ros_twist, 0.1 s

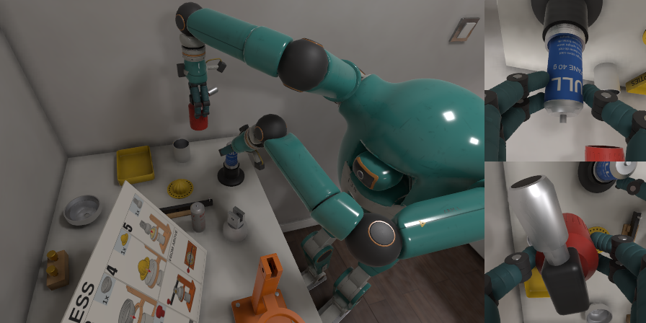R 441 -429 235, 0 1 -100, 21 98 1, 44, tips 0 -30 145, 12 30 146, -12 31 146. L 382 -325 128, -1 -67 -75, 100 -2 0, 28, tips 0 23 145, 12 -22 146, -12 -23 146. Camera 734 198 666, -44 -59 -68, -83 55 6

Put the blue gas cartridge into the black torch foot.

right_twist: {linear: {x: 0.000, y: 0.000, z: 0.000}, angular: {x: 0.00, y: 0.00, z: 0.00}}
right_gripper: {position: 0.029}
right_thumb: {thumb_x: 0.000, thumb_y: 0.000, thumb_z: 0.000}
right_index: {index_x: 0.000, index_y: 0.000, index_z: 0.000}
right_middle: {middle_x: 0.000, middle_y: 0.000, middle_z: 0.000}
left_twist: {linear: {x: 0.001, y: 0.003, z: -0.079}, angular: {x: 0.00, y: 0.00, z: 0.00}}
left_gripper: {position: 0.013}
left_thumb: {thumb_x: 0.000, thumb_y: 0.000, thumb_z: 0.000}
left_index: {index_x: 0.000, index_y: 0.000, index_z: 0.000}
left_middle: {middle_x: 0.000, middle_y: 0.000, middle_z: 0.000}
